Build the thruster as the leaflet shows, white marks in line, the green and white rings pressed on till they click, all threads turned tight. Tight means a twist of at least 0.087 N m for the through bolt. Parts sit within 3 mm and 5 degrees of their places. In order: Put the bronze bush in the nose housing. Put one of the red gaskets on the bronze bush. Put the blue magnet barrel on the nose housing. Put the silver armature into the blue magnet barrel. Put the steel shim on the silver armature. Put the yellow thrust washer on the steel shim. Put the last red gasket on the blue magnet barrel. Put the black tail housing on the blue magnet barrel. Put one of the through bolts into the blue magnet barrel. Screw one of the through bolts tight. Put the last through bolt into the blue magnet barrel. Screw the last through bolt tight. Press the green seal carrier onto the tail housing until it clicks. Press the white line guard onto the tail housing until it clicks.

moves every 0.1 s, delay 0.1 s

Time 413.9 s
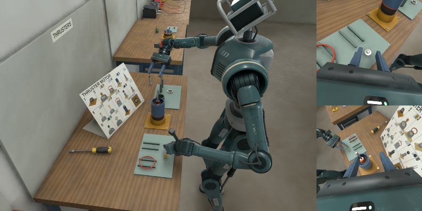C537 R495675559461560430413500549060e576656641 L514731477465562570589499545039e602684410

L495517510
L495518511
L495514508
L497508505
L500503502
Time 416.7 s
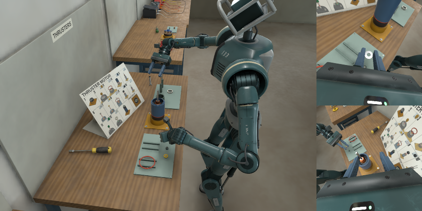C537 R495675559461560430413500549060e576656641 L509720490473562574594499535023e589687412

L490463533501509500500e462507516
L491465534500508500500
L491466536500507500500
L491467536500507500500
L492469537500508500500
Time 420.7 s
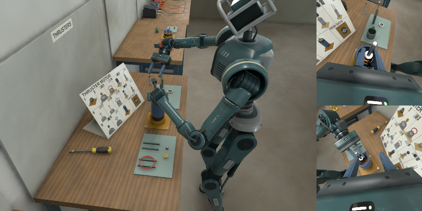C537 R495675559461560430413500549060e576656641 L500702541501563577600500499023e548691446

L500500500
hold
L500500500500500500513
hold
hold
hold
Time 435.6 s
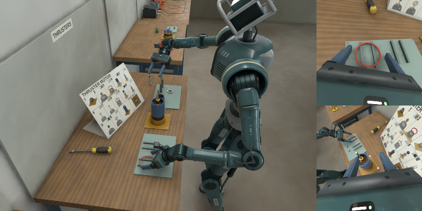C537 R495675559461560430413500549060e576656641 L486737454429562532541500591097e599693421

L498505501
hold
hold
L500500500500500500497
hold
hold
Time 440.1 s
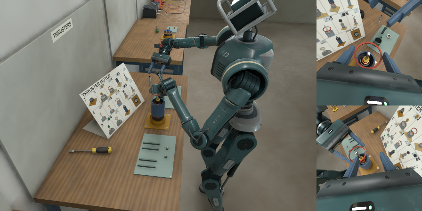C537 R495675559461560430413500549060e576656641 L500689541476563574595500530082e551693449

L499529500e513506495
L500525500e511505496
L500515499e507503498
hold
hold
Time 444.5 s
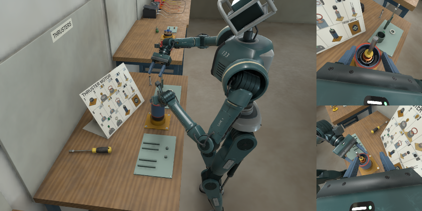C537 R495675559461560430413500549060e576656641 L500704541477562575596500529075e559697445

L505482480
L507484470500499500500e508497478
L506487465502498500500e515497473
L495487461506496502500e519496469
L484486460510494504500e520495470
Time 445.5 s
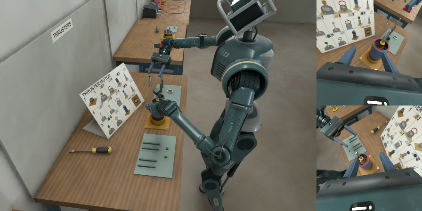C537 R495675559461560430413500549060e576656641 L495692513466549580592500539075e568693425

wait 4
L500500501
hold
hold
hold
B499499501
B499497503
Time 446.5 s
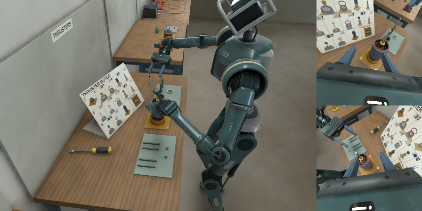C537 R495675559461560430413500549060e576656641 L495692514466549580592500539075e568693425

L501500500 B498493507
B497489510
B496486514
B496482517
B495479521
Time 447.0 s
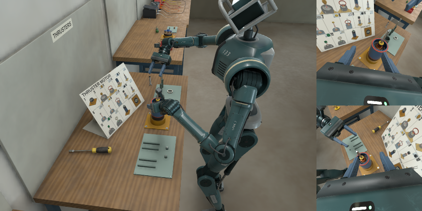C537 R495675560464560429411500545060e574656644 L497692514463549579591500542075e573693428

B494476523
B493473526
B493470528
B493467531
B492465534
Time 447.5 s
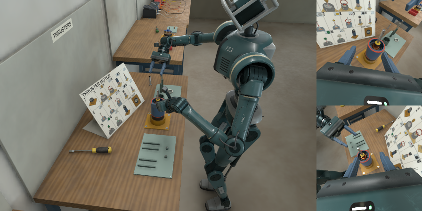C537 R496675563471560426407500537060e567656653 L503692518456549575586500551075e586693438

B491464535
L500500500 B491463535
B491462537
B491461538
B491460538
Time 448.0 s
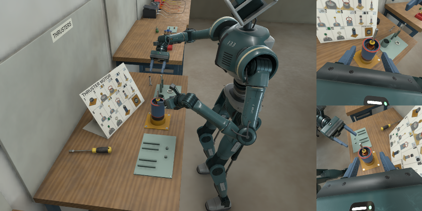C537 R498675567481560422403500524060e556656666 L510692523446549568579500562075e602693455

B491460538
B491460538
B492462537
B492463536
B492464534
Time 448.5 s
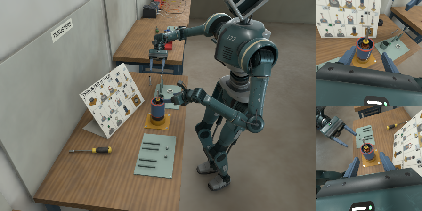C537 R498675571492560421401500510060e541656678 L516692530437549560569500572075e618693476

B492466532
B492468531
B493471529
B494474525
B494476523
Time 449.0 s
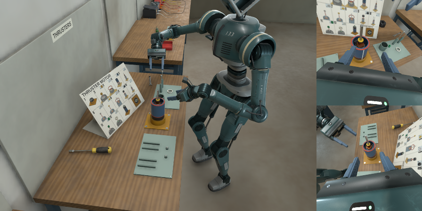C537 R498675575501560420400500498060e528656686 L521692536430549552560501580075e628693494

B494479520
B495483517
B497487513
B498490510
B498493506
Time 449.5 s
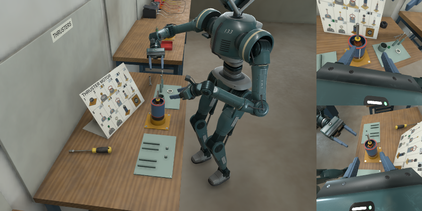C537 R498675577506560420400500492060e520656690 L524692539427549548555500584075e634693506

hold
hold
hold
hold
hold
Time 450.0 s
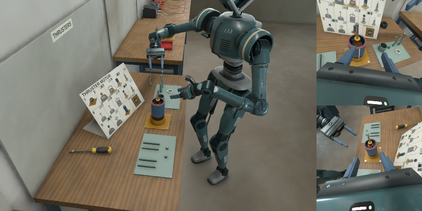C537 R498675577507560420400500491060e519656691 L524692540427549547554500584075e634693508

R494505509500501500500
R487512519500502500500
R480518529500503500500
R476522535500504500503
R474524538501505500500
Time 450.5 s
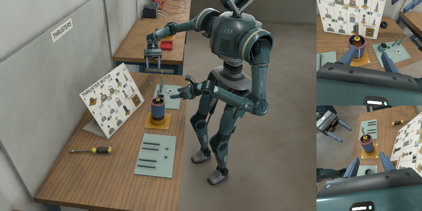C537 R492681587504560420400500495060e523655696 L524692540427549547554500584075e634693508

R473524540501505500506
R472523540500505500500
R472523540500505500506
R472523540501505500500
R471523540501506500508
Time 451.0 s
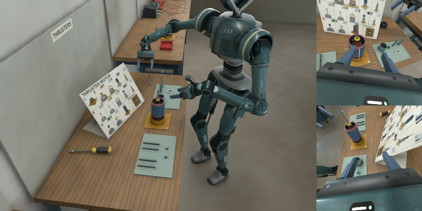C537 R477694608497561421400500504075e530652705 L524692540427549547554500584075e634693508

R471523540501507500500
R471523539501507500509
R471524539501507500500
R470525538501508500510
R469526536501509500500
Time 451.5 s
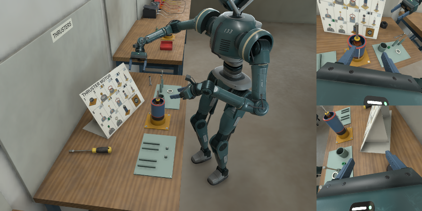C537 R462706630487562423401500516096e533654707 L524692540427549547554500584075e634693508

R468528534501510500507
R467531529502511500500
R468534522502513500500
R475532511502512500500
R482527502501510500500
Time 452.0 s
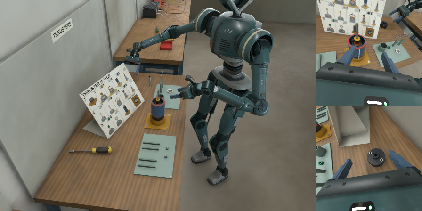C537 R445723645473564428407500536108e530662700 L524692540427549547554500584075e634693508

R490515498501506500500
hold
hold
hold
hold
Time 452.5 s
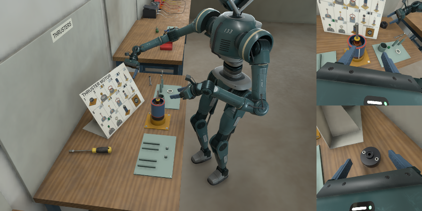C537 R442728645468565431409500542108e528666695 L524692540427549547554500584075e634693508

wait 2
R498509496
R496518491
R494524487500500499500
R494524487
R494522487
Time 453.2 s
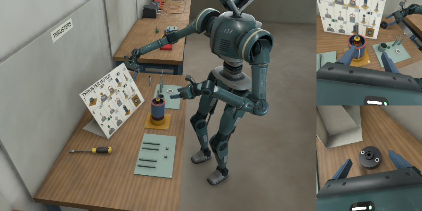C537 R440734642468565431409500542108e526669688 L524692540427549547554500584075e634693508

R495520489
R495515491
R497511493
R498506496
hold
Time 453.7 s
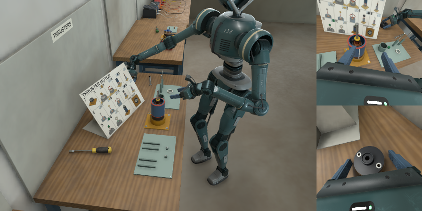C537 R438744636469565431409501542108e521672675 L524692540427549547554500584075e634693508

hold
R500500500501500500460
R500500500501500500460
R500500500500500500460
R500500500500500500460
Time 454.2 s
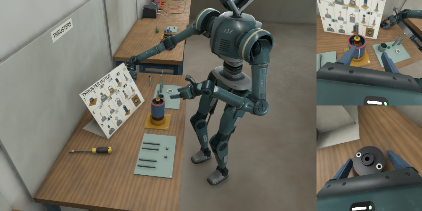C537 R438744636469566432409500542098e521672674 L524692540427549547554500584075e634693508

R500500500500500500460
R500500500500500500490
R500500500500500500490
R500500500500500500490
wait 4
R500492500
R501483500500499500500
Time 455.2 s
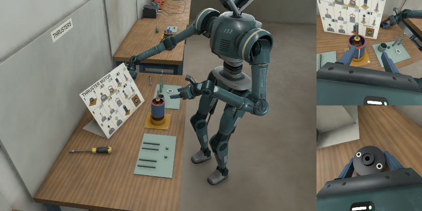C537 R438745636469566432409500542082e521672674 L524692540427549547554500584075e634693508

R504472499499496500500
R508466498499491500500
R512460496500488500500
R516455494500487500500
R520455493500488500500
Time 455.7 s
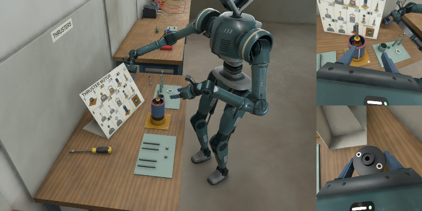C537 R441730635477566428405501532082e523667686 L524692540427549547554500584075e634693508

R522456492499489500500
R525457491499490500500
R526458491500491500500
R526459492500492500500
R524461493499493500500
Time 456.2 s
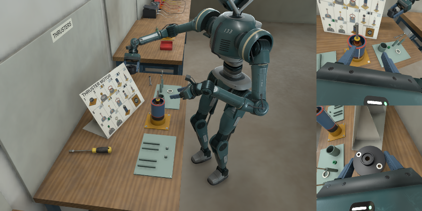C537 R453707630491566425401501513082e526657699 L524692540427549547554500584075e634693508

R520469495499495500500
R515477497500496500500
R509487499500498500500
hold
hold
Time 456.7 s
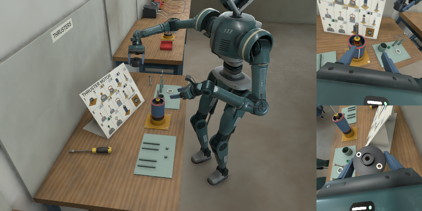C537 R462693628497566425400501504082e529650706 L524692540427549547554500584075e634693508

hold
R500499500
hold
R499498500
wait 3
B500501499
B500503497
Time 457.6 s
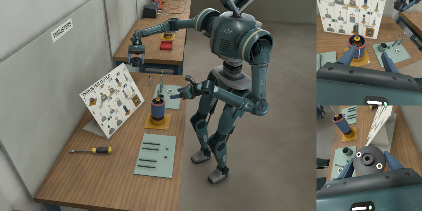C537 R462693628497566425400501504082e529650706 L524692540427549547554500584075e634693508

B499507494
B498511491
B498514488
B498517485
B498521482
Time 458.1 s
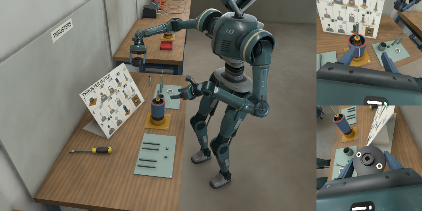C537 R465693629495566425400501507082e534650704 L525692539428549549557500583075e634693504

B497524480
R501499499 B497527477
B497529475
B497532472
B496534471
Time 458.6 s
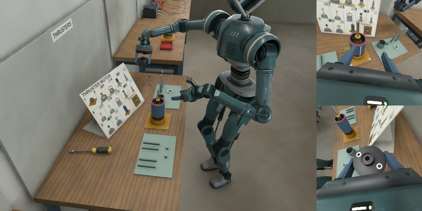C537 R474693629489566425401501515082e549650699 L527692535432550554563500578075e633693492

B496535470
B496537468
B497538467
B496539466
B496539467
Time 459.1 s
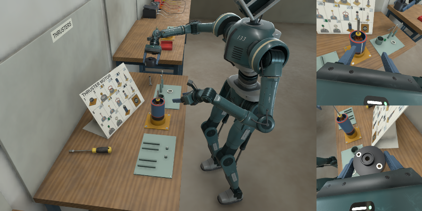C537 R488693629480565427404501526082e571650690 L529692529439550562572500570075e630693474

B496539467
B496539466
B496539466
B496538467
B496537468
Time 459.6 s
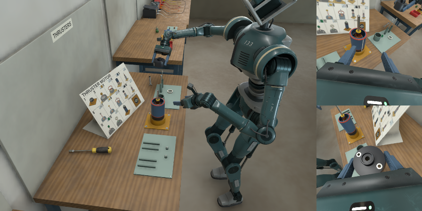C537 R503693627471566430408501538082e593650677 L531692523447549569580500560075e624693455

B496535470
B497533472
B497530474
B497528475
B497526478
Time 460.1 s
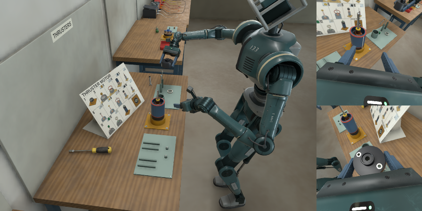C537 R516693623464566434412501548082e610650663 L532692517455549575586500551075e617693439

B497523480
B498520483
B498516486
B498513489
B499509492
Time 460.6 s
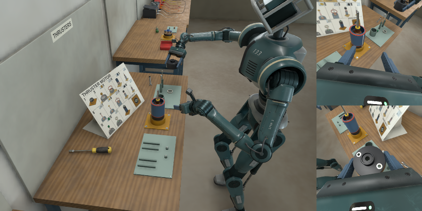C537 R523693620459566436416501554082e621650653 L532692513461549578589500545075e611693430

B500506495
hold
hold
hold
hold
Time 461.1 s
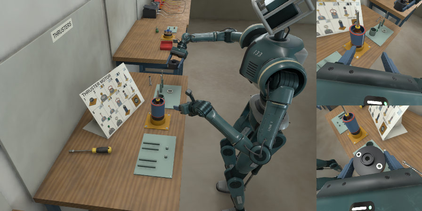C537 R525693620458566437417501556082e623650651 L532692512462549578590500543075e610693428

hold
R501496488500501500500
R501493475500502500500
R502490461500503500500
R502487453500504500500
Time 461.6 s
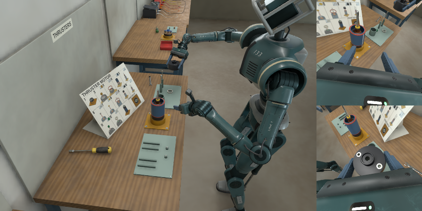C537 R525691613457566438418500558082e624649651 L532692512462549578590500543075e610693428

R503486448500504500500
R504487447500504500500
R504489448499504500500
R504489447499505500500
R505490448500505500500
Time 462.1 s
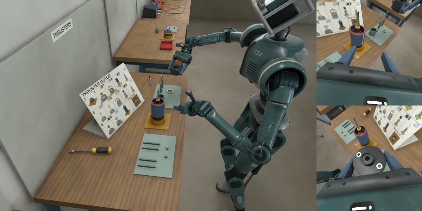C537 R527685585452566442423500564082e621649651 L532692512462549578590500543075e610693428

R506491447500506500500
R507492447500506500500
R507494448500506500500
R507496447499506500500
R506497449499507500500
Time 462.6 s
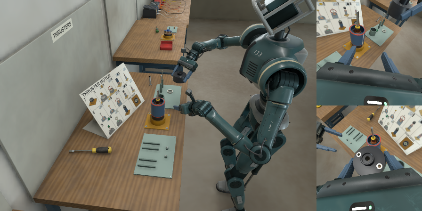C537 R530681556446566447430500571082e608658643 L532692512462549578590500543075e610693428

R502499449500509500500
R497502452500510500500
R488503465500509501500
R482502480500507501500
R486501492500504500500
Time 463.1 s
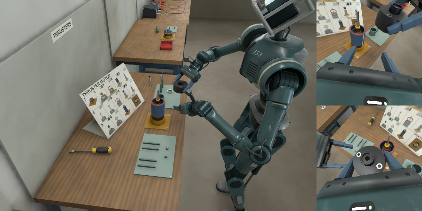C537 R528682533438565457442499581082e592671623 L532692512462549578590500543075e610693428

hold
hold
hold
hold
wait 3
R490499502500501500500
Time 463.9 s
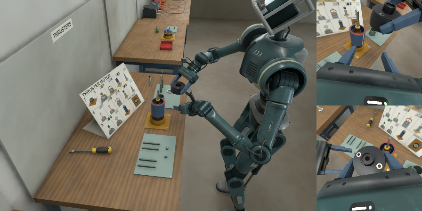C537 R526682531437565458444500583082e589672619 L532692512462549578590500543075e610693428

R479499504
R473498505
R471498506500500501500
R469498507
R469499507
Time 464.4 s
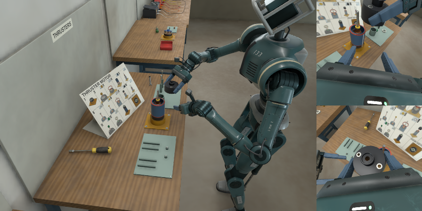C537 R515682533437566458445499583082e586670617 L532692512462549578590500543075e610693428

R469498507
R471499506500501501500
R476504505
R485511503
R493513502
